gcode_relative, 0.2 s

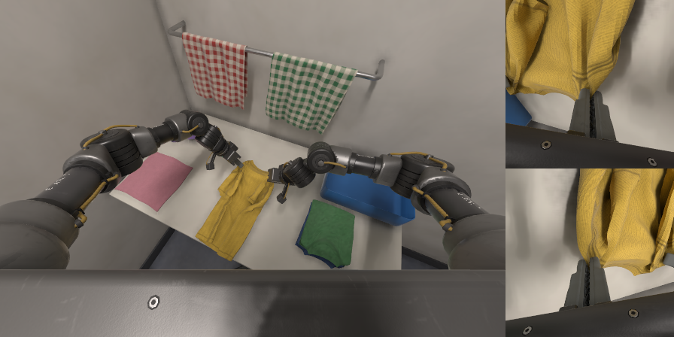R 515 -86 93, 39 28 -88, -1 95 30, 3. L 593 57 93, 4 -48 -88, 74 61 -30, 3. Base. Head 0 56. Camera 121 0 759, 56 0 -83, 0 -100 0

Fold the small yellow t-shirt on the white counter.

T1 G91 G1 X11.1 Y-5.8 Z-17.6 A1.1 B2.4 C-6.4 S1.1
T2 G91 G1 X10.8 Y-6.3 Z-17.1 A0.9 B2.3 C6.4 S2.6
